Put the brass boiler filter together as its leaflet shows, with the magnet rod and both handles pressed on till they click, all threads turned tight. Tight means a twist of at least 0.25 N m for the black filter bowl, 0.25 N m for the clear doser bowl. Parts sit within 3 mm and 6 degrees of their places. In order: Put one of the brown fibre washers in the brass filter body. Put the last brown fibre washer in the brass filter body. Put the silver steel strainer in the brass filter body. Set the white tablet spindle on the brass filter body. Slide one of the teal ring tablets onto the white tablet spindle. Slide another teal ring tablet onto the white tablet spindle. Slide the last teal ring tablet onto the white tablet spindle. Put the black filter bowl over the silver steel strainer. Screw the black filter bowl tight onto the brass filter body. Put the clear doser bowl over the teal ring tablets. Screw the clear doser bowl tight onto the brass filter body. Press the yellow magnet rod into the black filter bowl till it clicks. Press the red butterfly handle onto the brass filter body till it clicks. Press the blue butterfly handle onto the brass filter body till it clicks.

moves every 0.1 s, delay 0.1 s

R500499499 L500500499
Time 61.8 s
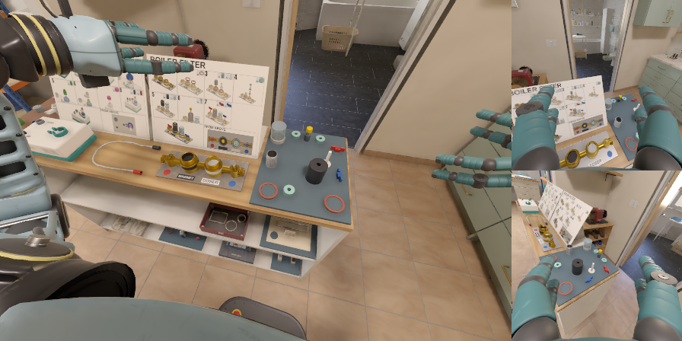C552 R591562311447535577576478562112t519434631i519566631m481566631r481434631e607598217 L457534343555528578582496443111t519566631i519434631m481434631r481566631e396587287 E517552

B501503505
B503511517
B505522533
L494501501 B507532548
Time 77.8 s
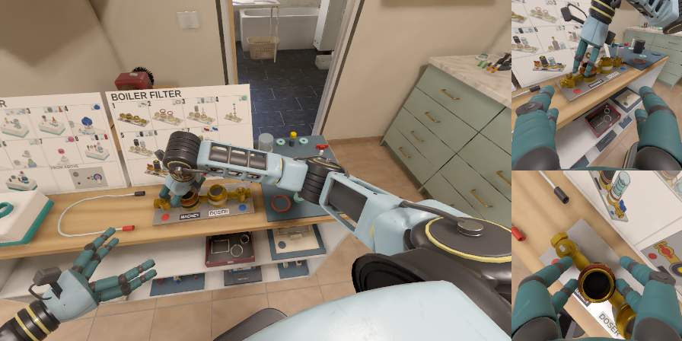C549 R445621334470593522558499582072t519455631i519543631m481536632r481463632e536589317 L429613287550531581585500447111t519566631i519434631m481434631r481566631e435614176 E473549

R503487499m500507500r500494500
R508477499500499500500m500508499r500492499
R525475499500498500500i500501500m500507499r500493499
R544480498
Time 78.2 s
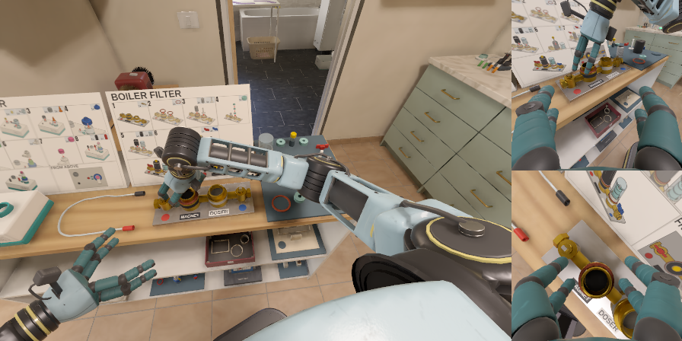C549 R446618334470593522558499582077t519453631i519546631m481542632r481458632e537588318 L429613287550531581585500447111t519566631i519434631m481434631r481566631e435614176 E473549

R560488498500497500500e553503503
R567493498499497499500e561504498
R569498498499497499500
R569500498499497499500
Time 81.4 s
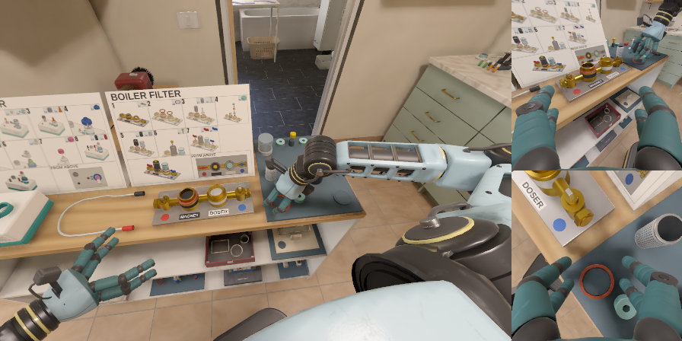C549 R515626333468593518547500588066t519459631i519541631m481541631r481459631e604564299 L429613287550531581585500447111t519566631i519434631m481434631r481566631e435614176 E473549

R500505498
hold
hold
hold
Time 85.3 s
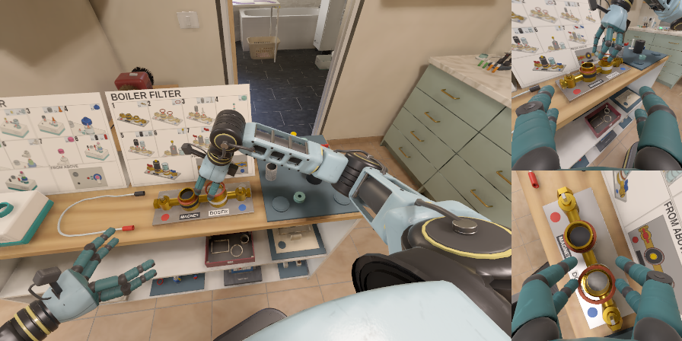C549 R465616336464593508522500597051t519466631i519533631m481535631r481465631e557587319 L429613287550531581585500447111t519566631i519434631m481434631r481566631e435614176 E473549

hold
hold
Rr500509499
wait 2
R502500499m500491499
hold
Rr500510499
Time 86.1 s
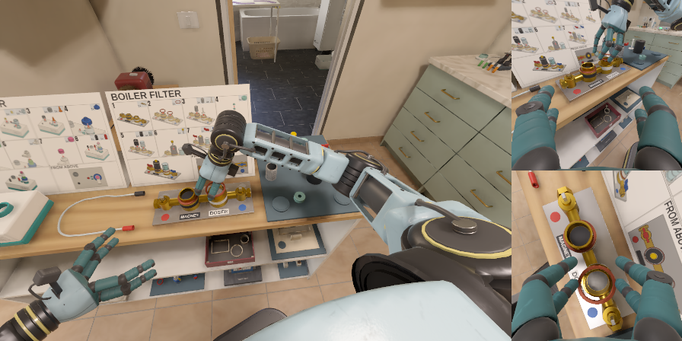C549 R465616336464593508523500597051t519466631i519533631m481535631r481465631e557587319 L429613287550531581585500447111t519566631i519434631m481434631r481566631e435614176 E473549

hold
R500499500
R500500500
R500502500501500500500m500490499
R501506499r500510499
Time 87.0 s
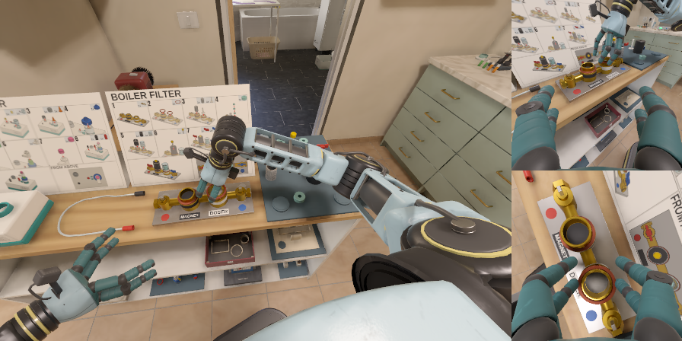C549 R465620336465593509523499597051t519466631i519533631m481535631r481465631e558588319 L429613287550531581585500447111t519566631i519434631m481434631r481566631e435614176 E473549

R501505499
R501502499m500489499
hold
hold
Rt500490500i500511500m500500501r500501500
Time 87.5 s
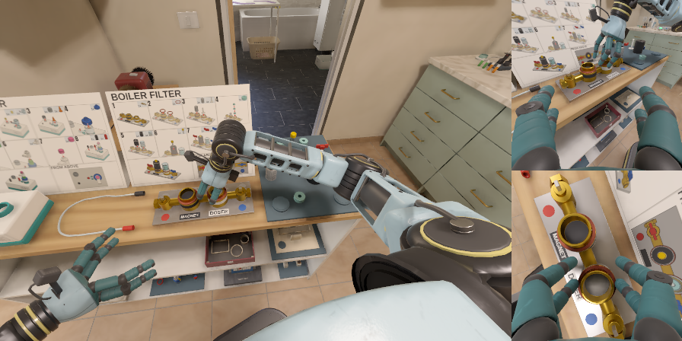C549 R465621336465593509523499597051t519466631i519533631m481535631r481465631e558589318 L429613287550531581585500447111t519566631i519434631m481434631r481566631e435614176 E473549

R501499500m500502500r500498500
Rm500503500r500497500
R501496500m500504500r500496500
R501488499m500506500r500495500
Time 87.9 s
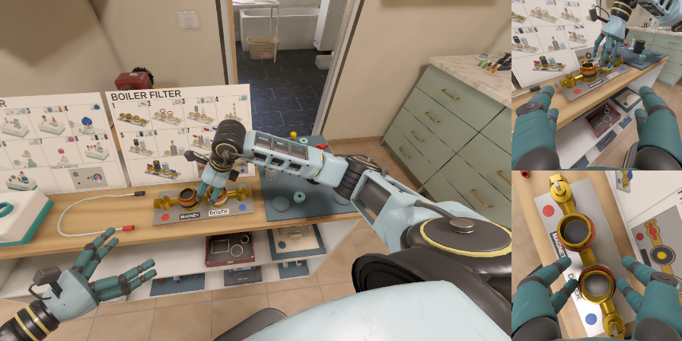C549 R466621336465593509523499597070t519457631i519543631m481537632r481463631e558589318 L429613287550531581585500447111t519566631i519434631m481434631r481566631e435614176 E473549

R503479500501503500500m500506500r500494500
R510475504500509500500e502495503
R520476510500516500500
R532480518500520499500
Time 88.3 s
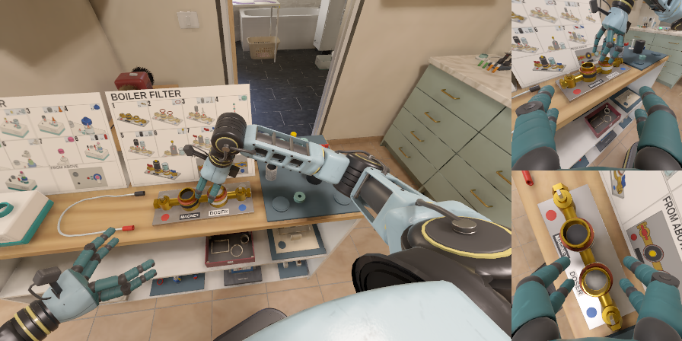C549 R467615337465593511528499596071t519456631i519544631m481543632r481457631e559587319 L429613287550531581585500447111t519566631i519434631m481434631r481566631e435614176 E473549

R541483523500522499500
R548487526501523499500
R551489528501523500500
R552492528501523501500
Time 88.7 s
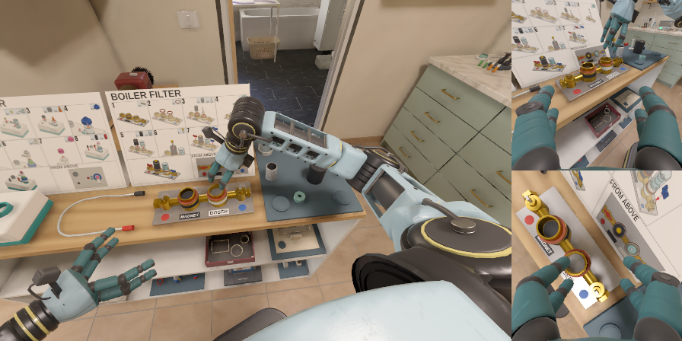C549 R479609344469593519549499587071t519456631i519544631m481543632r481457631e567584319 L429613287550531581585500447111t519566631i519434631m481434631r481566631e435614176 E473549

R551494528501523501500
R549498527501522501500
R546500525502521501500e529492487
R539503521502520501500
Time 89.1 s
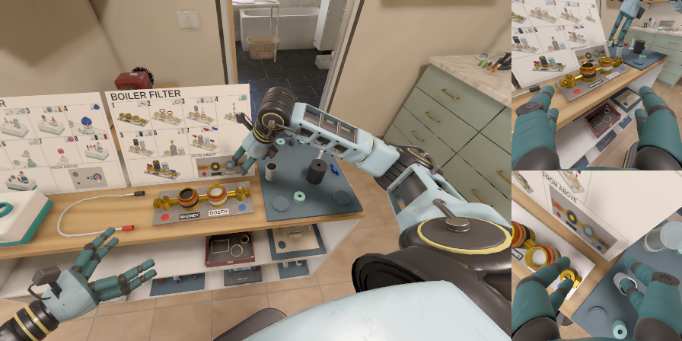C549 R499607356475592529574499568071t519456631i519544631m481543632r481457631e583579314 L429613287550531581585500447111t519566631i519434631m481434631r481566631e435614176 E473549

R531505516502517502500
R520507511502514502500
R512508506502511501500
R506509503501507500500
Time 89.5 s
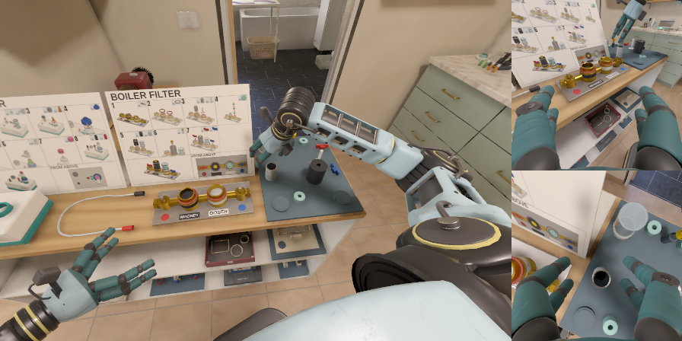C549 R509609362479591535586500552071t519456631i519544631m481543632r481457631e588578311 L429613287550531581585500447111t519566631i519434631m481434631r481566631e434614176 E473549

R503508500501504500500
R501505499
hold
hold
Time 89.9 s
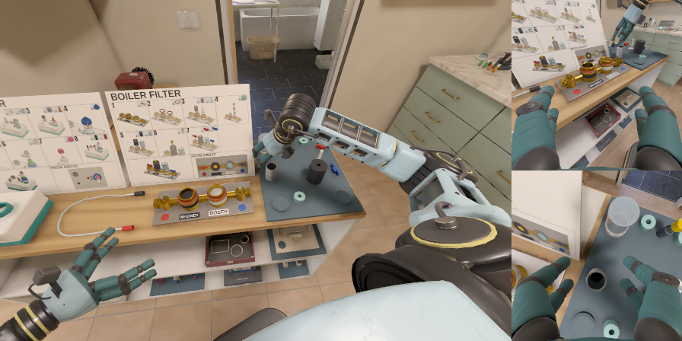C549 R511612362481591537588500547071t519456631i519544631m481543632r481457631e589578310 L429613287550531581585500447111t519566631i519434631m481434631r481566631e435614176 E473549

hold
hold
hold
R499499499
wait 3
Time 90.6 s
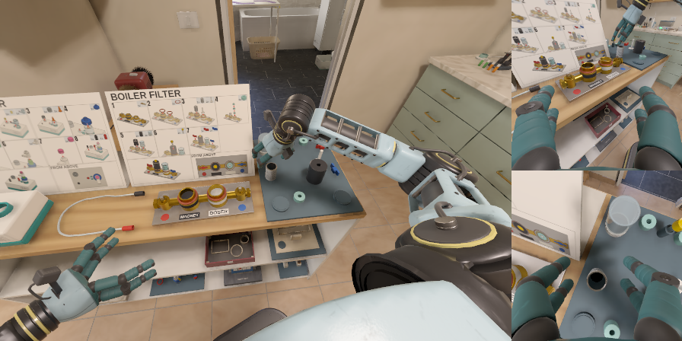C549 R510612362481591537588499547071t519456631i519544631m481543632r481457631e589579310 L429613287550531581585500447111t519566631i519434631m481434631r481566631e435614176 E473549

R500507499t500506500i500494500m500495500r500505500
R500514499499500500500t500512500i500488500m500489500r500512500
R500519499t500512500i500488500m500489500
R499519499t500505500i500495500m500495500r500505500
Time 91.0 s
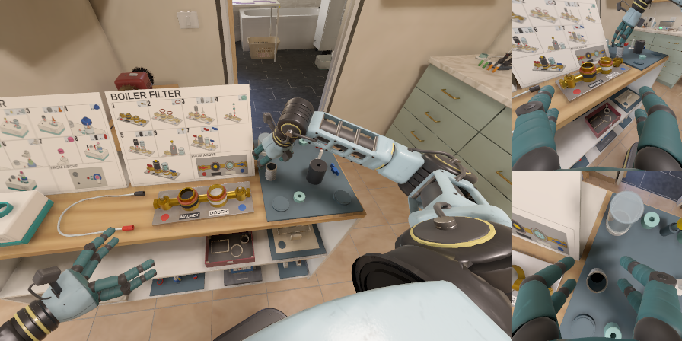C549 R510616362481591536588500547052t519467631i519535631m481535632r481465631e589580310 L429613287550531581585500447111t519566631i519434631m481434631r481566631e435614176 E473549

R500516499t500503500i500496500m500495500r500504500
R500511498t500505499i500493499m500493499r500507499
R500505499t500501500i500497500m500497500r500503500
Rm500499500
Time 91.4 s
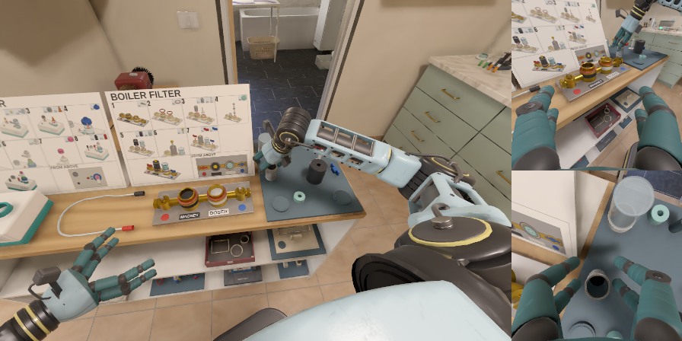C549 R510620362481591536588500547042t519471631i519529631m481530631r481471631e589581309 L429613287550531581585500447111t519566631i519434631m481434631r481566631e435614176 E473549

R500500499m500501500
Rr500499500
hold
Rt500505500i500495500m500494500r500505500
Rm500495500
Rt500505500i500495500m500495500r500505500
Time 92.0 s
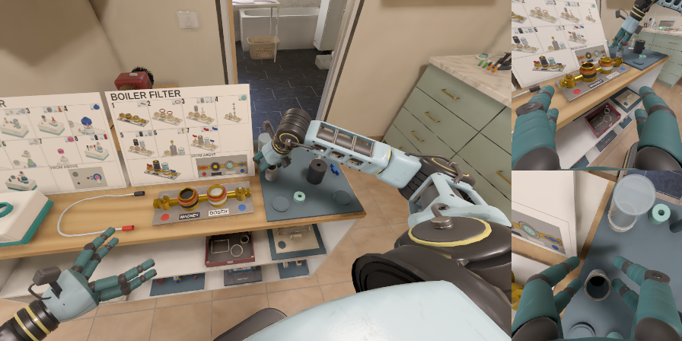C549 R510621362481591536588500547040t519472631i519528631m481528631r481472631e589581309 L429613287550531581585500447111t519566631i519434631m481434631r481566631e435614176 E473549

Rt500502499m500497499r500503499
Rt500507498i500490497m500489497r500511497
Rt500512497i500482495m500480494r500519494
Rt500514496i500478492m500475491r500525491
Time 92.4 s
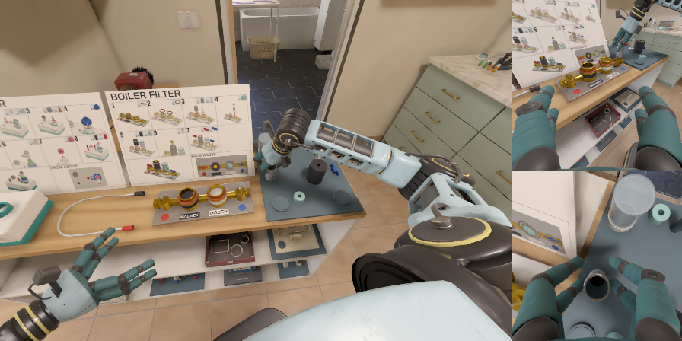C549 R510621362481591536588500547031t519476630i519523631m481525631r481475631e589581309 L429613287550531581585500447111t519566631i519434631m481434631r481566631e435614176 E473549

Rt500509497i500485494m500477492r500523492
R499497499500499501500t500491503i500513504m500500501r500501500
R495488497500497500500
R489479494500495500500m500499500
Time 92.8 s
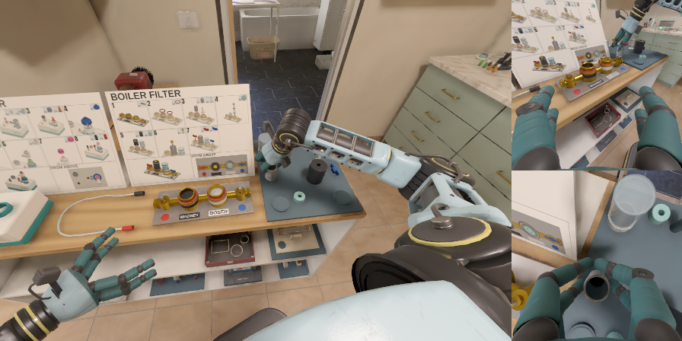C549 R510620362480591536588500548013t519483629i519512627m481525632r481476631e589581309 L429613287550531581585500447111t519566631i519434631m481434631r481566631e435614176 E473549

R477475489500493500500m500497499r500502500
R469477486500492500500m500496499
R470483486500494500500r500503500
R477488490500496500500m500496499
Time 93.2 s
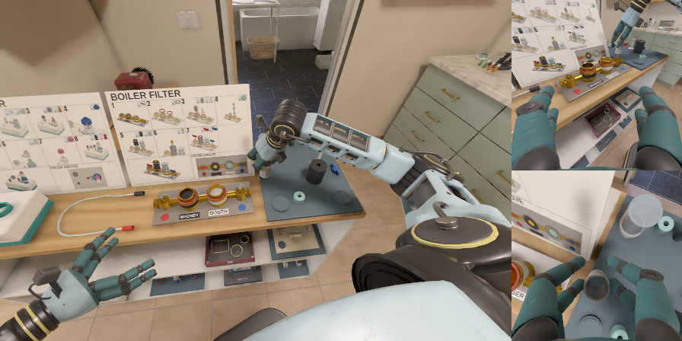C549 R502613359477591534584500555029t519477631i519523631m481525632r481475631e582582313 L429613287550531581585500447111t519566631i519434631m481434631r481566631e435614176 E473549

R488494493r500504500
R495497497m500495499
R499499498500499500500r500505499
Rm500495499
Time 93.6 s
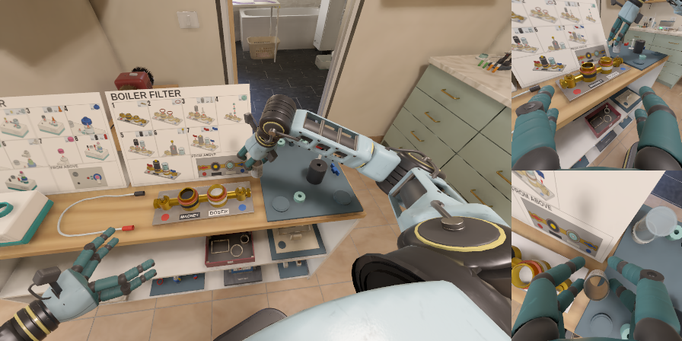C549 R497611357477591534582500557030t519477631i519523631m481525631r481475632e579582314 L429613287550531581585500447111t519566631i519434631m481434631r481566631e435614176 E473549

Rm500495499r500506499
R498499498m500494499
R488495494500498500500
R474490488500496500500r500506498
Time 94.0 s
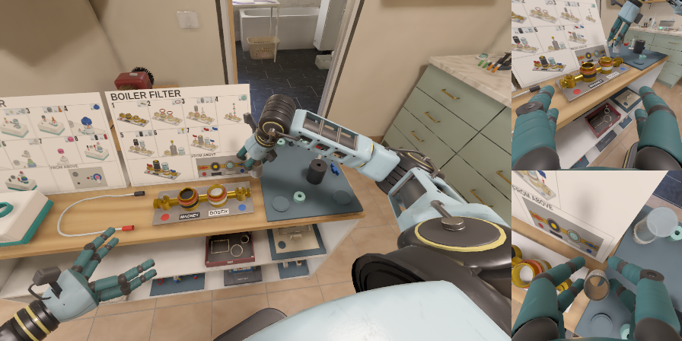C549 R497611357476591534582500557030t519477631i519523631m481525631r481475632e579582314 L429613287550531581585500447111t519566631i519434631m481434631r481566631e435614176 E473549

R459486482500493500500
R449484477500491500500m500493498r500507498
R444484475500490500500
R442486474500490500500r500507498e445502510
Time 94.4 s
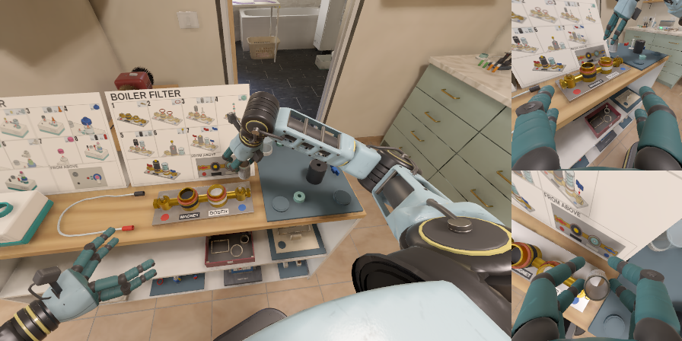C549 R485607352474591532578500563030t519477631i519523631m481525632r481476631e569584318 L429613287550531581585500447111t519566631i519434631m481434631r481566631e435614176 E473549

R442487474500490501500e445500507
R442489473500490501500m500492498e446499503
R443493474500490501500r500508498
R446496475501490501500
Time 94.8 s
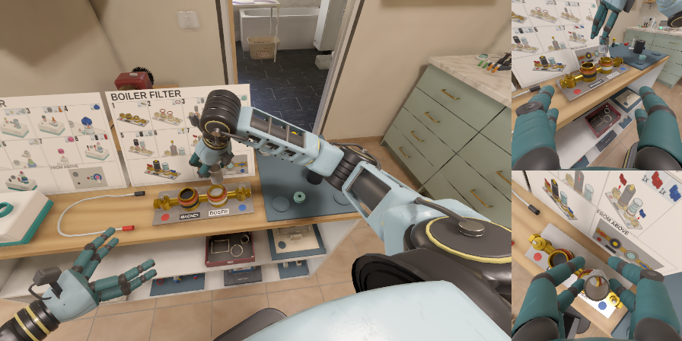C549 R462602342471592527569500573030t519477631i519523631m481524631r481476631e545584322 L429613287550531581585500447111t519566631i519434631m481434631r481566631e435614176 E473549

R454501479501490501500
R464505483501490502500m500491498
R478509489
R490509495500496501500r500509497
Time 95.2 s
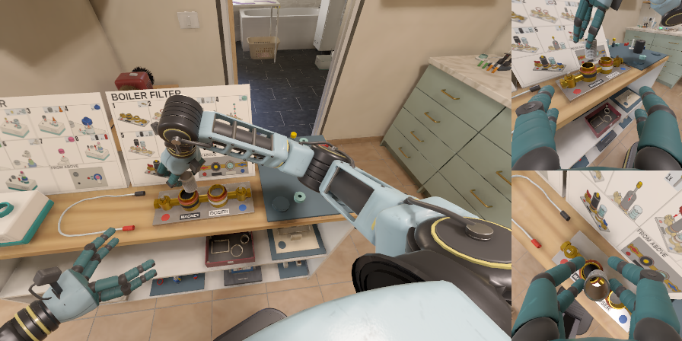C549 R448603336468591525561500579030t519477631i519523631m481524631r481476631e536582321 L429613287550531581585500447111t519566631i519434631m481434631r481566631e435614176 E473549

R498507498
R501504500500499501500
Rm500490497r500509498
hold
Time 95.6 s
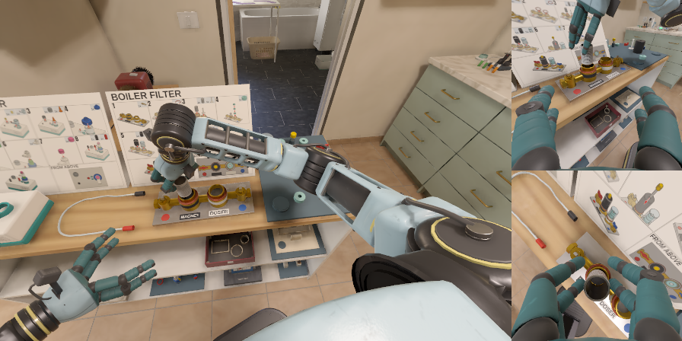C549 R445605334466591524558500581030t519477631i519523631m481524631r481476631e534583320 L429613287550531581585500447111t519566631i519434631m481434631r481566631e435614176 E473549

hold
Rr500510498
hold
R502499499
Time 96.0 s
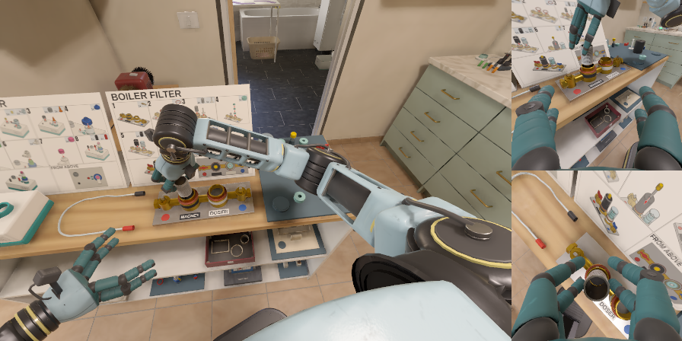C549 R445606334466591524558500582030t519477631i519523631m481524631r481476631e535583320 L429613287550531581585500447111t519566631i519434631m481434631r481566631e435614176 E473549

Rm500490497
Rr500511497
R502500500
Rr500512497
hold
Rm500489497
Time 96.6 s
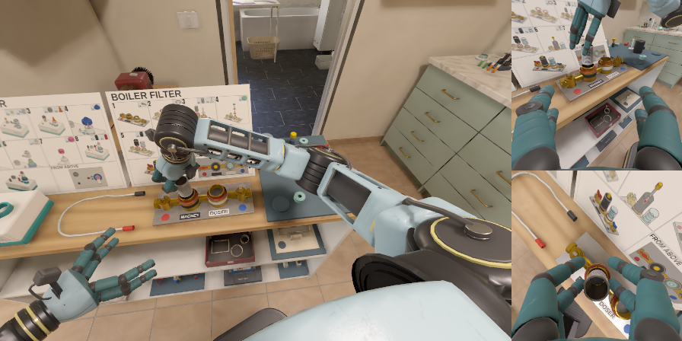C549 R445606335466591524558500582030t519477631i519523631m481524631r481476631e535583320 L429613287550531581585500447111t519566631i519434631m481434631r481566631e435614176 E473549

R501500500499500499500r500512497
R501502500498500499500
R500506501498500499500r500513497
R501510500498500499500m500488498
R501512500
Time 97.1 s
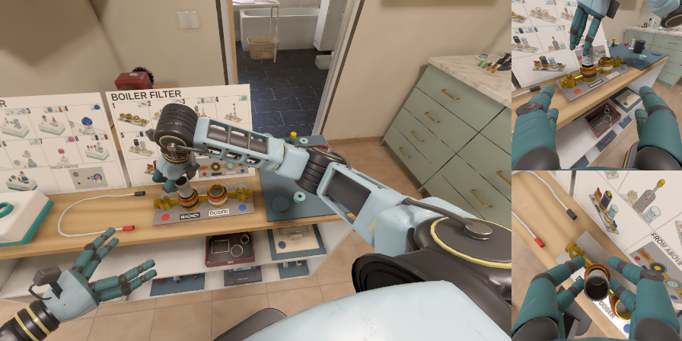C549 R445607335467592522558501582030t519477631i519523631m481524631r481476631e535584320 L429613287550531581585500447111t519566631i519434631m481434631r481566631e435614176 E473549

R501513499
R501511500
R501507500m500487496
hold
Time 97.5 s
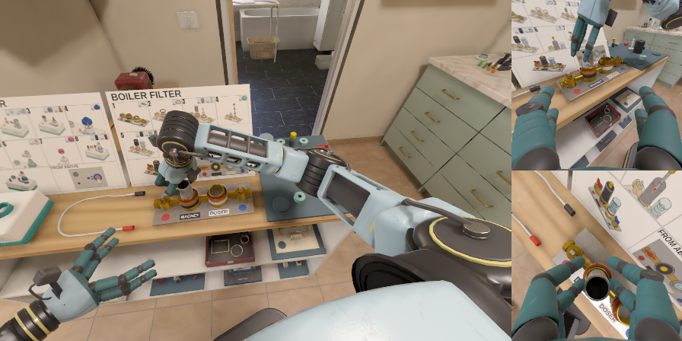C549 R445611335467592521558502582030t519477631i519523631m481524632r481477631e535585319 L429613287550531581585500447111t519566631i519434631m481434631r481566631e435614176 E473549

hold
Rm500487496r500513496
hold
Rt500490500i500510500m500498497r500503497
R501499499m500500498r500501498
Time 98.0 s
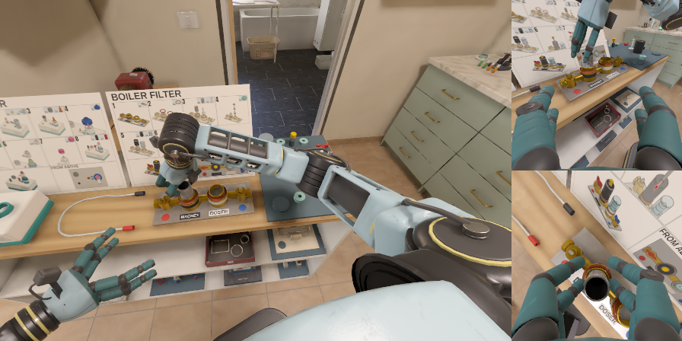C549 R445612335467592521558502582034t519474631i519525631m481524631r481476631e535585319 L429613287550531581585500447111t519566631i519434631m481434631r481566631e435614176 E473549

R501498499m500501498r500500498
Rm500502499r500498499
R502492500500501500500m500503500r500497500
R503482500500502500500m500504500r500496500e495496501
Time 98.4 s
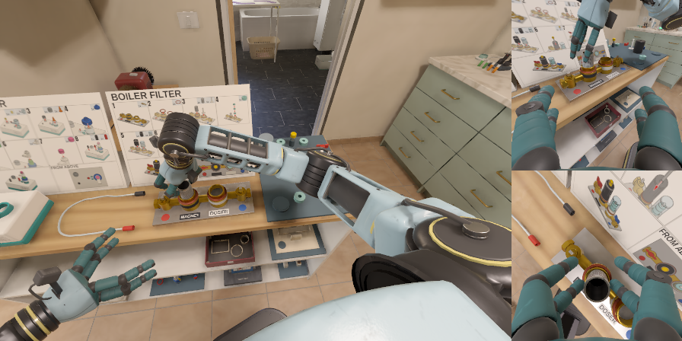C549 R445611335468592521558502581049t519467631i519532631m481527629r481474630e535585320 L429613287550531581585500447111t519566631i519434631m481434631r481566631e435614176 E473549

R513475504499507499500m500505501r500494501
R530475510499512498500m500505501
R547480518499517498500r500496501
R559487522499518498500m500502501e543491510
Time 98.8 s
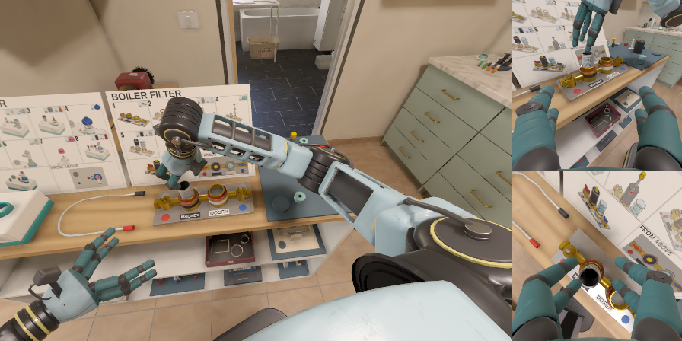C549 R451604337470593523565502576049t519467631i519532631m481531630r481469630e537583321 L429613287550531581585500447111t519566631i519434631m481434631r481566631e435614176 E473549

R565493525499517498500e551491508
R567497526500516498500
R567500525500515498500
R566501525500515498500
